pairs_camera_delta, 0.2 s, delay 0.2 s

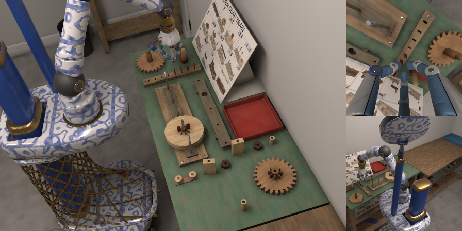R -3 -245 1719, 12 65 75, -25 -72 65, 14, tips 0 -15 147, 13 7 146, -13 8 147. Base. Camera 2092, -13 -65 -75

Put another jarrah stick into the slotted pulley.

position x=+5 y=+30 z=+34 rotation rx=+0.2 ry=+0.1 rz=-0.2 grip=-1 thumb thumb_x=+0 thumb_y=+0 thumb_z=+0 index index_x=+0 index_y=+0 index_z=+0 middle middle_x=+1 middle_y=+0 middle_z=+0
